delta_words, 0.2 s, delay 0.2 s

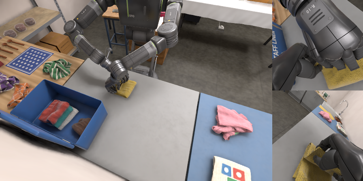R -81 680 539, 27 96 -10, 89 -29 -35, 3, tips 15 42 122, 20 61 126, 3 59 126, -13 54 122, -28 55 109. L -122 680 455, 27 96 -10, 89 -29 -35, 0, tips 16 -42 123, 20 -58 126, 4 -54 125, -13 -50 122, -28 -51 109. Base. Camera 1514, 0 84 54, 100 0 0

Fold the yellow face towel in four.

R left 20 down 16 away 8 cw 1 tipright 1 close 3t503517492i500484494m501492497r500499500l500500500 L left 21 down 16 away 8 tipnear 1 tipright 1t502479491i500516494m501506497r500500500l500500500
